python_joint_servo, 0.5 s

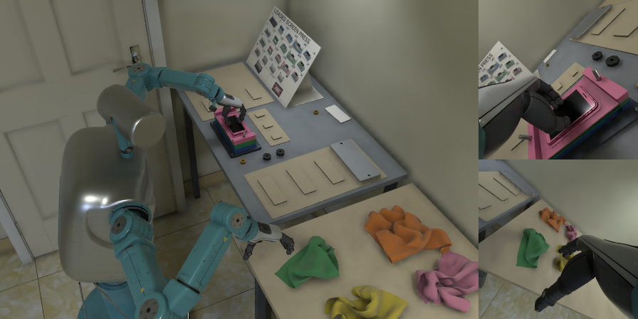R joints 140 84 -92 123 87 -86 39, 472 -371 194, 0 0 -100, 100 0 0, 96, tips 15 -12 123, 21 106 124, 4 106 125. L joints 104 76 -79 120 64 -75 55, 542 359 80, 1 0 -100, -99 -17 -1, 28, tips 15 -26 124, 21 -69 125, 4 -70 125. Torso joints 156. Base. Camera 229 -1176 1318, 15 72 -68, 97 -23 -2
right.servo_j([2.441, 1.464, -1.603, 2.140, 1.519, -1.500, 0.677])
right.gripper.move(0.096)
right.move_thumb(0.015, -0.012, 0.123)
right.move_index(0.021, 0.106, 0.124)
right.move_middle(0.004, 0.106, 0.125)
left.servo_j([1.813, 1.334, -1.381, 2.094, 1.111, -1.312, 0.964])
left.gripper.move(0.028)
left.move_thumb(0.015, -0.026, 0.124)
left.move_index(0.021, -0.069, 0.125)
left.move_middle(0.004, -0.070, 0.125)
torso.move(0.156)
base.move(0.000, 0.000, 0.000)

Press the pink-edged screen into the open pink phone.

right.servo_j([2.445, 1.464, -1.601, 2.139, 1.521, -1.503, 0.677])
left.servo_j([1.836, 1.327, -1.356, 2.092, 1.145, -1.361, 0.948])
left.gripper.move(0.043)
left.move_thumb(0.014, -0.015, 0.125)
left.move_index(0.022, -0.075, 0.126)
left.move_middle(0.004, -0.073, 0.126)
